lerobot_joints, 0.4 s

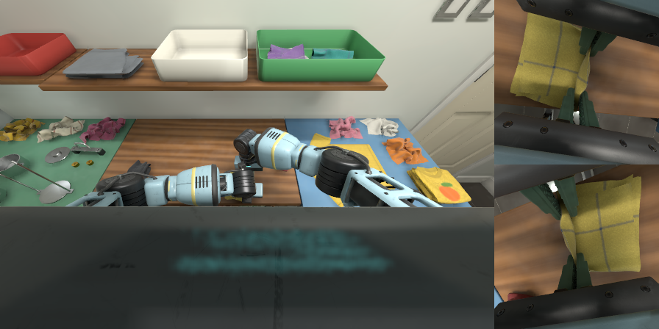R joints 69 0 -89 52 69 -82 -122, 460 -15 801, -12 -9 -99, 6 99 -10, 3. L joints 57 15 -90 95 35 -77 82, 380 -9 801, 29 -9 -95, -6 -100 8, 10. Torso joints 519. Base. Head 0 54. Camera 81 0 1433, 58 0 -81, 0 -100 0
{"right_j1.pos": 68.5, "right_j2.pos": -0.3, "right_j3.pos": -88.6, "right_j4.pos": 51.7, "right_j5.pos": 69.0, "right_j6.pos": -82.2, "right_j7.pos": -121.6, "right_grip.pos": 3, "left_j1.pos": 57.4, "left_j2.pos": 14.8, "left_j3.pos": -89.9, "left_j4.pos": 95.1, "left_j5.pos": 34.8, "left_j6.pos": -76.7, "left_j7.pos": 82.3, "left_grip.pos": 9, "t1.pos": 519.2, "forward.pos": 0.0, "left.pos": 0.0, "turn_left.pos": 0.0, "pan.pos": 0.1, "tilt.pos": 54.4}

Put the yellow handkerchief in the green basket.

{"right_j1.pos": 69.2, "right_j2.pos": 0.4, "right_j3.pos": -88.2, "right_j4.pos": 53.5, "right_j5.pos": 69.2, "right_j6.pos": -83.4, "right_j7.pos": -120.8, "right_grip.pos": 4, "left_j1.pos": 58.0, "left_j2.pos": 15.0, "left_j3.pos": -89.3, "left_j4.pos": 96.3, "left_j5.pos": 35.5, "left_j6.pos": -78.0, "left_j7.pos": 82.3, "left_grip.pos": 5, "t1.pos": 519.4, "forward.pos": 0.1, "left.pos": -0.1, "turn_left.pos": 0.0, "pan.pos": 0.0, "tilt.pos": 54.3}
